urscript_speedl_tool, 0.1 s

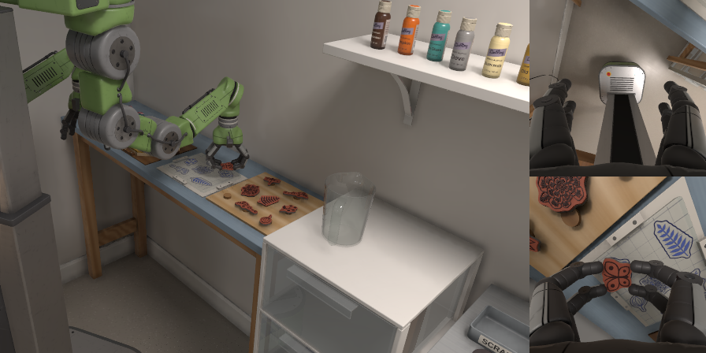R -68 745 1429, 1 100 0, -99 1 -17, 33, tips 18 -25 130, 18 23 130, -18 22 130, -18 -23 131. L -472 636 1350, 0 100 0, 94 0 -33, 126, tips 18 74 147, 18 -74 147, -18 -74 147, -18 74 147. Base. Camera 784, 3 47 88, 100 -7 0

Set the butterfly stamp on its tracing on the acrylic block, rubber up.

speedl(in_tool([-0.020, 0.003, 0.020, 0.01, -0.03, -0.38]), a=5) # right
rq_move(219) # right
set_thumb([0.000, 0.000, 0.000]) # right
set_index([0.000, 0.000, 0.000]) # right
set_middle([0.000, 0.000, 0.000]) # right
set_ring([0.000, 0.000, 0.000]) # right
speedl(in_tool([0.000, 0.000, 0.000, 0.00, 0.00, 0.00]), a=5) # left
rq_move(0) # left
set_thumb([0.000, 0.000, 0.000]) # left
set_index([0.000, 0.000, 0.000]) # left
set_middle([0.000, 0.000, 0.000]) # left
set_ring([0.000, 0.000, 0.000]) # left
set_base([0.000, 0.000, 0.00])
